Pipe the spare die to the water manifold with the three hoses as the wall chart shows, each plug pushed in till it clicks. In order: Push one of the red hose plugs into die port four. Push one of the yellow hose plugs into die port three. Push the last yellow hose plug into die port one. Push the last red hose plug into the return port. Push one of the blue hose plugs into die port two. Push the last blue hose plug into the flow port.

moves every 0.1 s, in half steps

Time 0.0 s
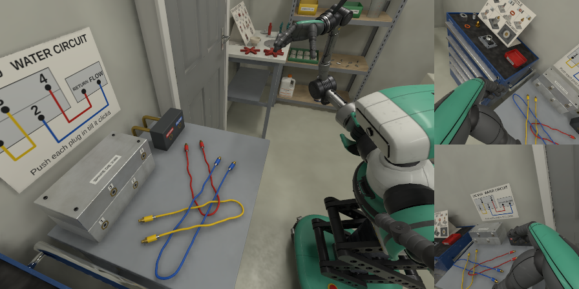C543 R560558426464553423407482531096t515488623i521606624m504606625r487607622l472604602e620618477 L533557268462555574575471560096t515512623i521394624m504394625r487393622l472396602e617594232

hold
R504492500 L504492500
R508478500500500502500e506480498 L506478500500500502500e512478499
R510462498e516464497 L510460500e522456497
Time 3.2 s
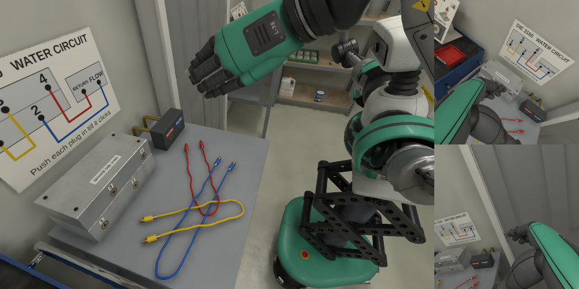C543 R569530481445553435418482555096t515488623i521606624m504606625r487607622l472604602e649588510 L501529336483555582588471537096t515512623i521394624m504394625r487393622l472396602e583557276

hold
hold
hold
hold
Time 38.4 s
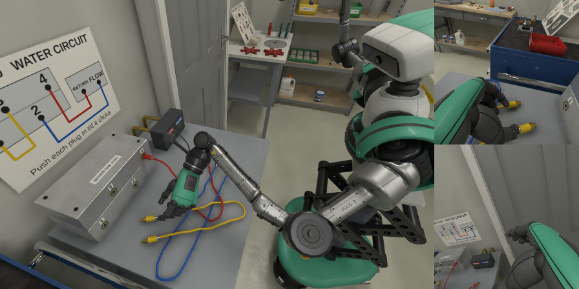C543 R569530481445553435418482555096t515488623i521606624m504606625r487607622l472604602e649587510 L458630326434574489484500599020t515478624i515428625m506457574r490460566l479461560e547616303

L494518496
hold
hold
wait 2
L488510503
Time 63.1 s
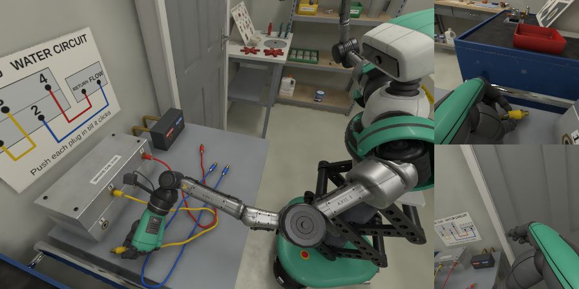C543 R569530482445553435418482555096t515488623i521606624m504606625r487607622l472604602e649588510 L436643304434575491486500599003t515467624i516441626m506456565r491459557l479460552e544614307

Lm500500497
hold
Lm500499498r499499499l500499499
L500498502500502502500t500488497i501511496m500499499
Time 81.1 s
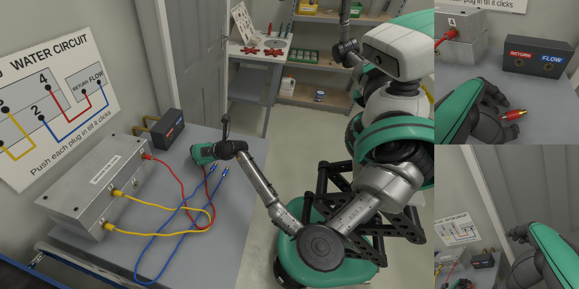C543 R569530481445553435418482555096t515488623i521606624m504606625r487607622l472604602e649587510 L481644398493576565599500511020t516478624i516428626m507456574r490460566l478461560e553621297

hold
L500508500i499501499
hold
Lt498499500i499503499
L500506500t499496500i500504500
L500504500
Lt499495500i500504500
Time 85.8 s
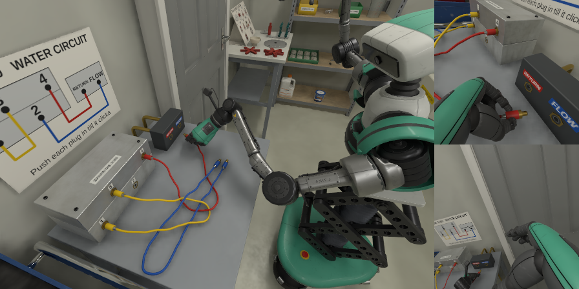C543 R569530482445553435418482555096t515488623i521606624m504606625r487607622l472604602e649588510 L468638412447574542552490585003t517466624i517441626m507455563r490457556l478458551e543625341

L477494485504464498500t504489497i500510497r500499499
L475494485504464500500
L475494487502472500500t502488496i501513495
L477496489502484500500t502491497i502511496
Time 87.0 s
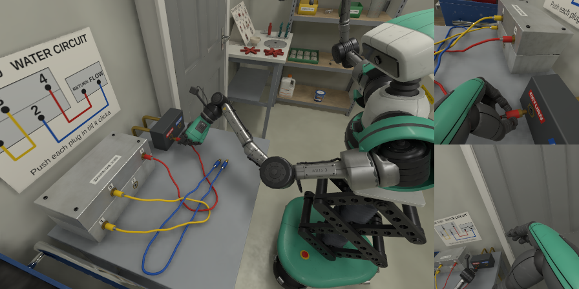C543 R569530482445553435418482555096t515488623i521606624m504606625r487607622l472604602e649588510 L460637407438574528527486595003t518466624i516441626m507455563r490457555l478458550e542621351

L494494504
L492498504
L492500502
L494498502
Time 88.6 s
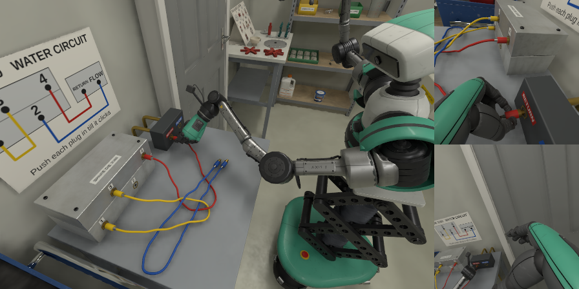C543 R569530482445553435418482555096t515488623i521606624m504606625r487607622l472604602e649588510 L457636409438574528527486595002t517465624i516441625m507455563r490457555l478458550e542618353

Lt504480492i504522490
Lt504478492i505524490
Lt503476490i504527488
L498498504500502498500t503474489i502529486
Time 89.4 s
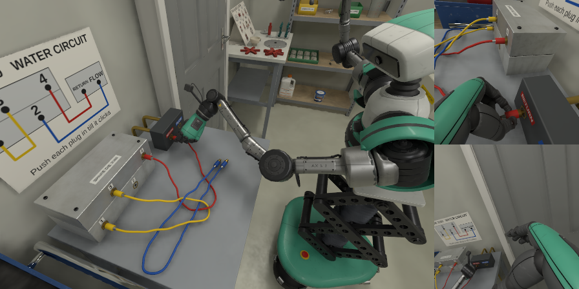C543 R569530481445553435418482555096t515488623i521606624m504606625r487607622l472604602e649588510 L457635409442576528528487595002t517465624i516441625m507455563r490457555l478458550e542617354

L494500502
hold
hold
hold
hold
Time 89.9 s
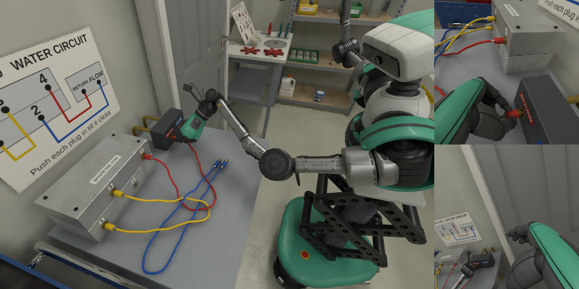C543 R569530481445553435418482555096t515488623i521606624m504606625r487607622l472604602e649588510 L457635409442577528528486595002t517465624i516441625m507455563r490457555l478458550e542617355

hold
L498500500t503479492i504523490
L500500500t501492497i501509497
L506502498t500501500i499500500
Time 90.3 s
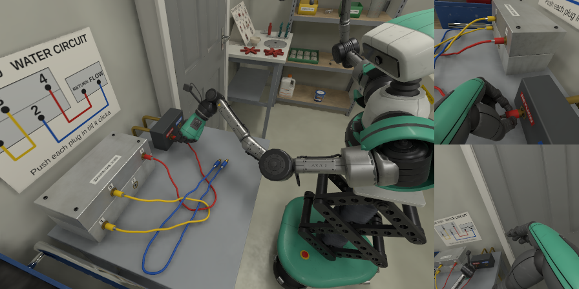C543 R569530481445553435418482555096t515488623i521606624m504606625r487607622l472604602e649588510 L457635408442577528528486595002t517465624i518441626m507455563r490457555l478458550e542617354

L512502497i498499500
L522504493t500502500i500499500
L526504491t500502500i500499500
L518504493t500504500i500498499
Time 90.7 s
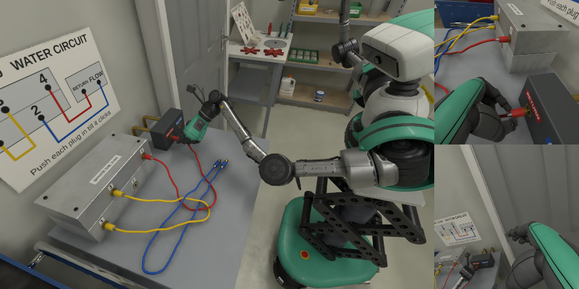C543 R569530482445553435418482555096t515488623i521606624m504606625r487607622l472604602e649588510 L460636408442577528529486595006t517467624i516438626m507455563r490457555l478458550e542620352

Lt499503500m500500502r500501501l500501501
Lm500499504r500503503l501503503
Lt498501500m500501505r500501505l500501504
Lm499502507r500503505l500501503
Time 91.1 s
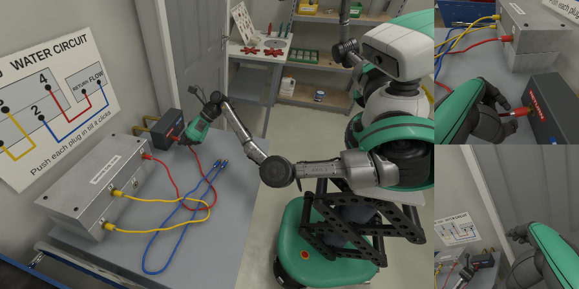C543 R569530482445553435418482555096t515488623i521606624m504606625r487607622l472604602e649588510 L461637407442577528529486595010t516470624i516436625m507454566r490459558l478460553e542620351

Lm499501505r500501507l501500506
Lt499499500m499501506r500501506l501501506
L500500498t500496500i500504500m500500504
L498502498
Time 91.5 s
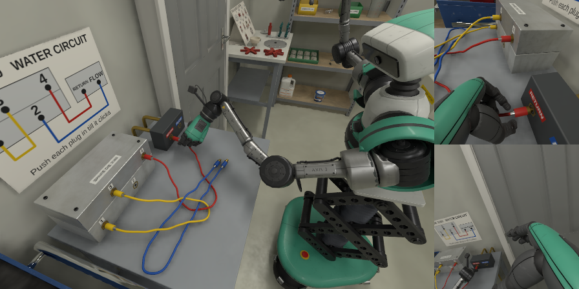C543 R569530482445553435418482555096t515488623i521606624m504606625r487607622l472604602e649588510 L461637407442577528529486595008t515469624i516436625m506457573r490460566l479461559e542620351

L498502498t500496500i500504500
Lt500497500i500504500
Lt499497500i500504500
Lt500497500i501504500
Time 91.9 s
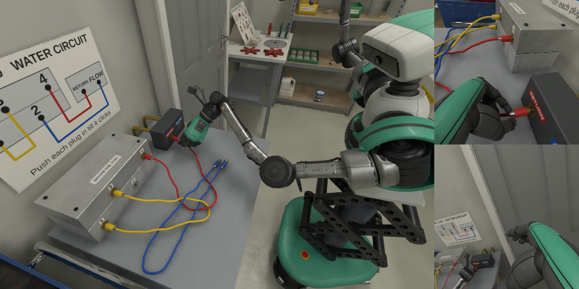C543 R569530482445553435418482555096t515488623i521606624m504606625r487607622l472604602e649588510 L461637407442577528529486595001t515465624i516441625m506456574r490460566l479461560e542620351

L500498500t500497500i500501500
L500496502t500497500i500499500
L500494502t500499500i500503499
L498494502t501489496i502514495m500500498r500500498l500500498
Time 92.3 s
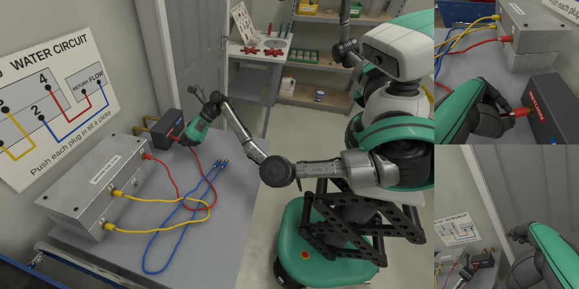C543 R569530482445553435418482555096t515488623i521606624m504606625r487607622l472604602e649588510 L461636407442577528529486595000t515462624i516441626m506456574r490460566l479461560e542620351

L494496504t503479491i505524490m500500497r500500497
L490498506t504474488i506528487m500500497l501500497e496486506
L486498507m500500497r500500497l501499497
L482498507m500500497r500500497
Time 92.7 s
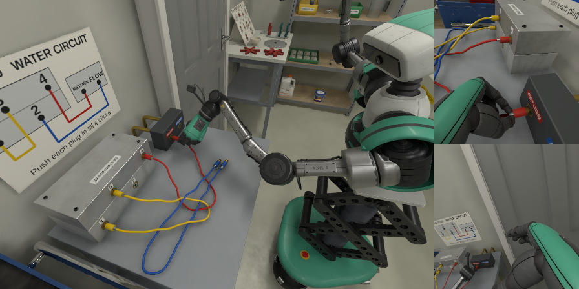C543 R569530481445553435418482555096t515488623i521606624m504606625r487607622l472604602e649587509 L460636407442577528528486595000t515461624i516444625m506456571r490460563l479461557e542618352

L480502509m500500497l501500498
L478502509m500500497r500500497l500500498
L482502507i506528486m500500497l500500498
L484500507m500500497r500499497l500500498
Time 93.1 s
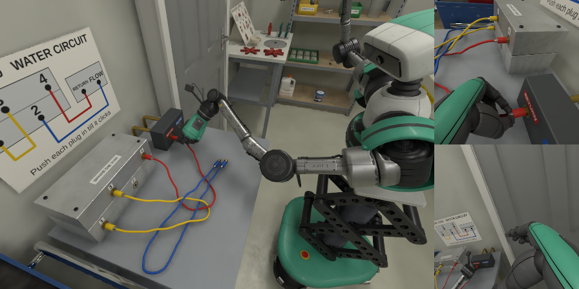C543 R570530481445553435418482555096t515488623i521606624m504606625r487607622l472604602e649587509 L459636408443577528528487595000t514461624i516443625m506456567r490460560l479460554e542617354

L490502502m500500497l500499498
L498502500
L502502498m500499497r500499498l500499498
L504502498
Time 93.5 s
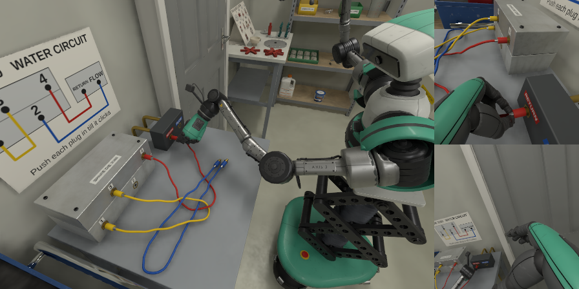C543 R569530482445553435418482555096t515488623i521606624m504606625r487607622l472604602e649587510 L459636408442577528529486595000t514461624i516444625m506455564r490459557l478459552e542618352

Lr500499499l500499499
Lt504474488r499499499
Lr499498499
hold
hold
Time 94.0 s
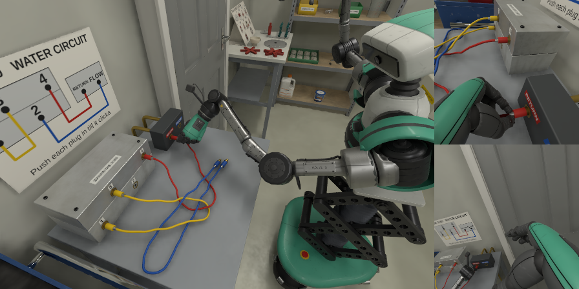C543 R569530482445553435418482555096t515488623i521606624m504606625r487607622l472604602e649587510 L459636408442577528529486595000t514461624i516444625m506455563r490457556l478458551e542618352

Lt503481492i504521491m500500502r500501502l500501501
L498500500t501498498i501504497m500502506r501503503l501501504
Lt500513501i499488500m500501507r500501506l500501505
L500496500t501517501i499485500m500501508r500501508l501502507
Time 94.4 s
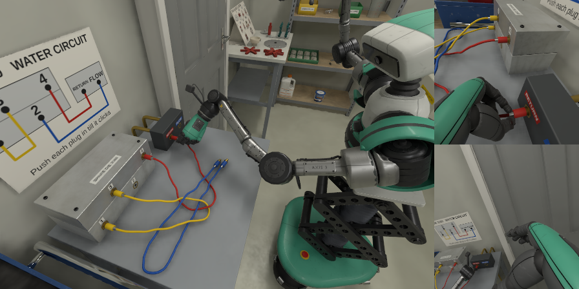C543 R569530482445553435418482555096t515488623i521606624m504606625r487607622l472604602e649587510 L459636408442577528529486595004t515467624i516439625m507456569r490459560l478459555e542618352

L504486498t501518501i499483501r500501506
L508476496t500508500i499492500m500501504r500501504
L513466489i500499500m500500502
L519460483500502500500t500499500r500500501
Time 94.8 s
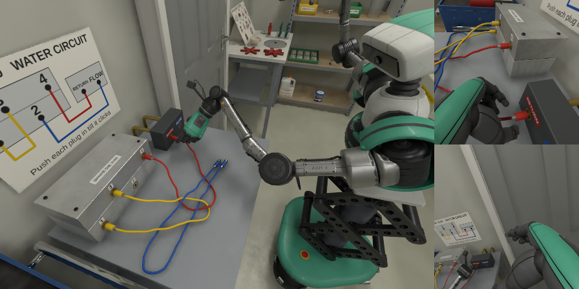C543 R569530482445553435418482555096t515488623i521606624m504606625r487607622l472604602e649587510 L461630406442577528529486595021t515479624i515428625m507457574r490460565l479461559e541617351

L523460473498514500500t500499500
L526468465498528500500
L528476463496536500500e498514418
L526484463496538500500e502512416
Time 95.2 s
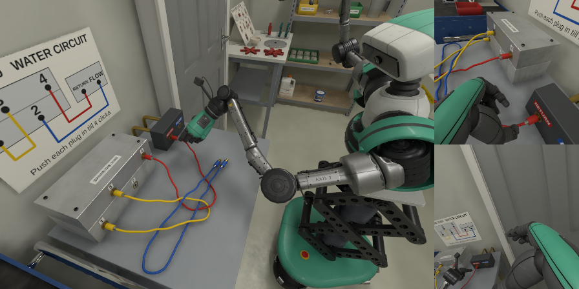C543 R569530481445553435418482555096t515488623i521606624m504606625r487607622l472604602e649587510 L467624400449577538547488587020t515478624i515429625m507457574r490460566l479461559e541620339

L524488465496538500500
L524490467498538500500
L522492467498540500500
L522494467498540500500
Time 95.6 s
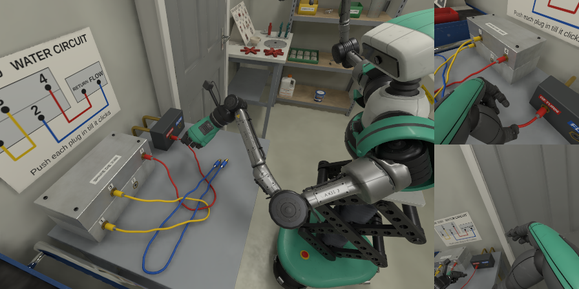C543 R569530482445553435418482555096t515488623i521606624m504606625r487607622l472604602e649588510 L472623393461578549570490571020t515478624i515429625m507457574r490460566l479461559e543622322

L522496467498538500500
L520498467498538502500
L520498469498538502500e526490425
L520498469498538502500
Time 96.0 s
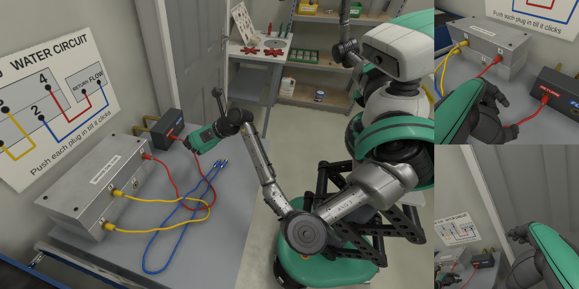C543 R569530482445553435418482555096t515488623i521606624m504606625r487607622l472604602e649588510 L477622387474578557587492549020t515478624i515429625m507457574r490460566l479461559e548622307

L520498469498538502500
L520502469498540502500
L521502471498540502500
L519502471498538502500
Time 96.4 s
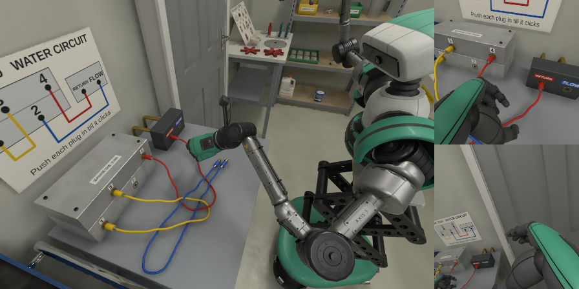C543 R569530482445553435418482555096t515488623i521606624m504606625r487607622l472604602e649588510 L482623381490579561597495523020t515478624i515429625m507457574r490460566l479461559e555619294

L519500473498538502500
L521502473500538502500
L521504473500538502500
L519506473500538502500
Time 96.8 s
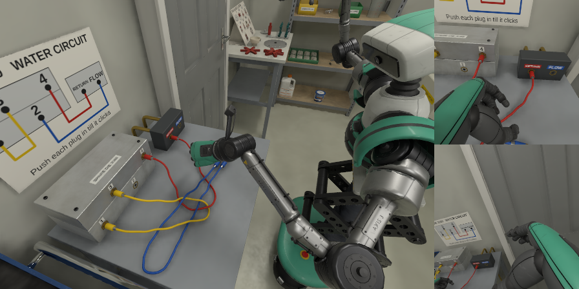C543 R569530482445553435418482555096t515488623i521606624m504606625r487607622l472604602e649588510 L487623376505579561600496496020t515478624i515429625m507457574r490460566l479461559e561614284

L519506475500540504500
L519508475500540504500
L521510477500538502500
L521512481500538502500
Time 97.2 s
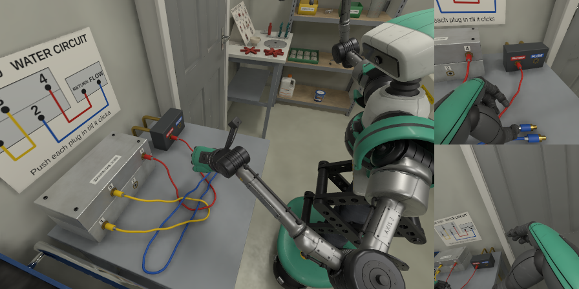C543 R569530482445553435418482555096t515488623i521606624m504606625r487607622l472604602e649587510 L492625371520579557595499468020t515478624i515429625m507457574r490460566l479461559e565610279

L521516485500538502500
L519520489500536504500
L516524495500526502500
L512524501500514500500
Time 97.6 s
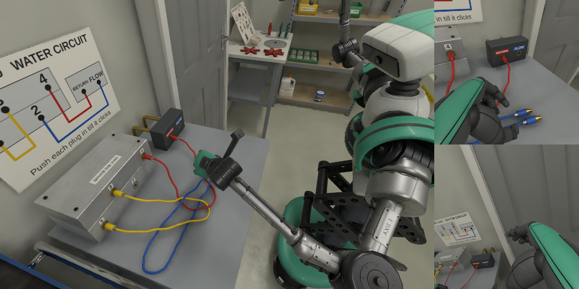C543 R569530482445553435418482555096t515488623i521606624m504606625r487607622l472604602e649587510 L496630369531580552586500449020t515478624i515429625m507457574r490460566l479461559e566613280

L508518504498506500500
L504508502
L502500500500500500500
hold
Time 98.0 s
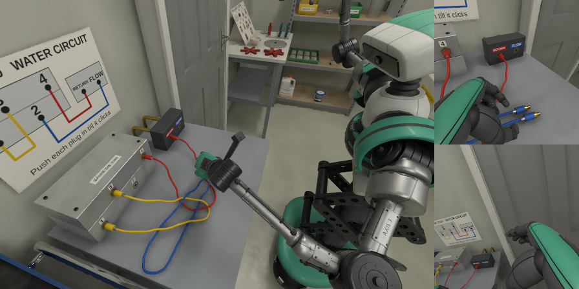C543 R569530482445553435418482555096t515488623i521606624m504606625r487607622l472604602e649587510 L497631369532580551585500447020t515478624i515429625m507457574r490460566l479461559e566614280

Lt500499500i500501500
L507502512496500502500t500496500i500504500
L515506525494500504500
L522512535492500506500t500496500i500504500
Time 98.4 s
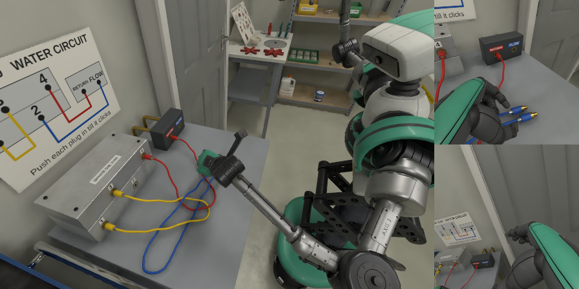C543 R569530481445553435418482555096t515488623i521606624m504606625r487607622l472604602e649587510 L499632372530582549585500447015t515475624i515432625m507457574r490460566l479461559e566614280

L524516539490498506500t500499500i500502500
L524516541492498504500t501491498i501509498m500500499r500500499l500500499
L522516539494500504500t500498500i500502500m500500501r500500501l500500501
L522520535496500502500t501491498i501509498m500500499r500500499l500500499
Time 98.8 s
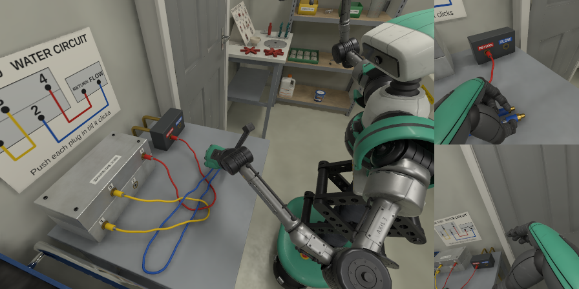C543 R569530482445553435418482555096t515488623i521606624m504606625r487607622l472604602e649587510 L503636380527585545585501448008t516470624i516437625m507457574r490460566l479461559e564615282

L520522531t499503501i499497501m500500501r500500501l500500501
L515524525
L513524521
L509520514
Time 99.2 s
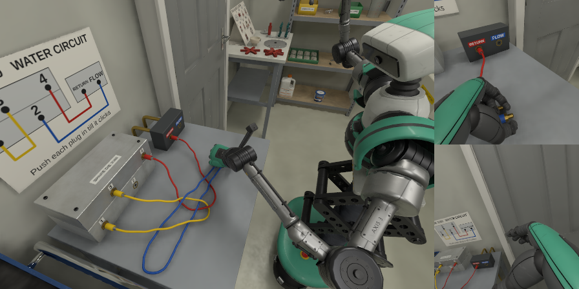C543 R569530482445553435418482555096t515488623i521606624m504606625r487607622l472604602e649587510 L506641385527586544585500448011t515472624i515435625m507456574r490460566l478461560e564619284

L504516508
L502510502
hold
hold
hold
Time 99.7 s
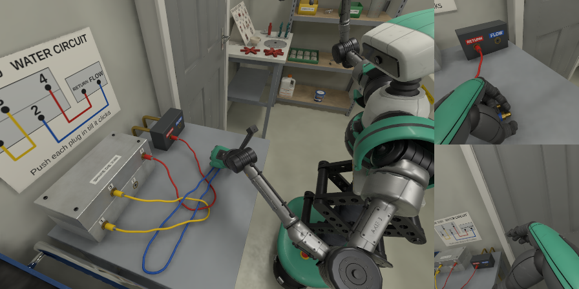C543 R569530482445553435418482555096t515488623i521606624m504606625r487607622l472604602e649587510 L507643386527586544585500448011t515472624i515435625m507456574r490460566l478461560e564620284

L500502500
L500506500
hold
hold
hold
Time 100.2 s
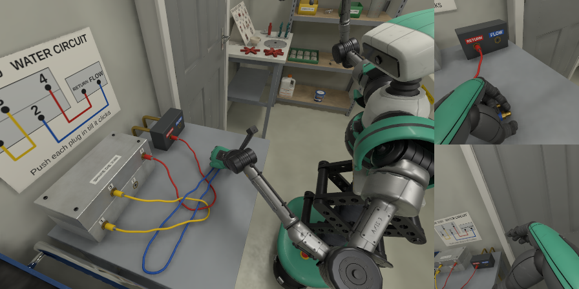C543 R569530482445553435418482555096t515488623i521606624m504606625r487607622l472604602e649587510 L507644386527586544585500448011t515472624i515435625m507456574r490460566l478461560e564620284

L500504500
L500508500
Le500496498
hold
